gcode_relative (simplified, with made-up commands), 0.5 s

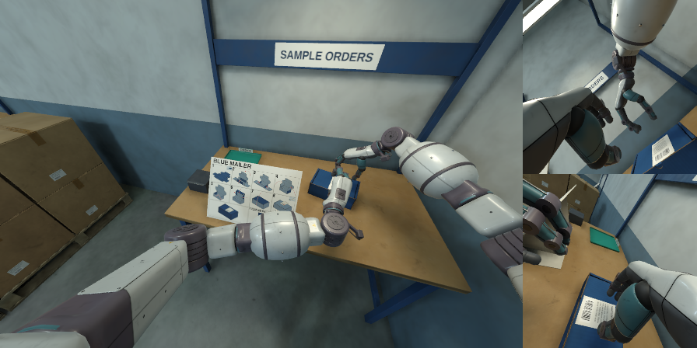R 813 -383 176, 0 1 -100, 65 76 1, 57, tips 22 19 153, 30 96 155, 5 97 155. L 683 -277 219, 84 -11 -53, -49 27 -83, 52, tips 21 -22 153, 30 -94 155, 6 -95 154. Base. Head 3 40. Camera 130 5 725, 77 4 -64, 5 -100 0

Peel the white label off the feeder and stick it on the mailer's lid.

T1 G91 G1 X22.1 Y-33.0 Z40.8 A0.0 B0.0 C0.0 S60.1
T2 G91 G1 X-0.9 Y2.7 Z8.0 A0.5 B0.5 C-0.1 S59.9
